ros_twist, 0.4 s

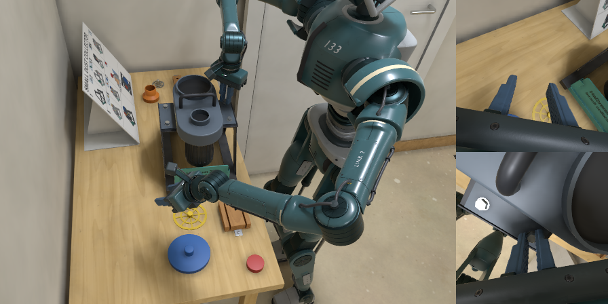R 314 -179 226, 4 0 -100, 72 -70 3, 12. L 550 153 186, 51 -51 -69, -71 -71 0, 45. Base. Camera 598 860 1084, -20 -67 -72, -97 22 6

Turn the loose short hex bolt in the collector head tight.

right_twist: {linear: {x: 0.001, y: 0.000, z: -0.001}, angular: {x: 0.08, y: -0.01, z: -2.01}}
right_gripper: {position: 0.009}
left_twist: {linear: {x: 0.000, y: 0.000, z: 0.000}, angular: {x: 0.00, y: 0.00, z: 0.00}}
left_gripper: {position: 0.045}
cmd_vel: {linear: {x: 0.000, y: 0.000}, angular: {z: 0.000}}
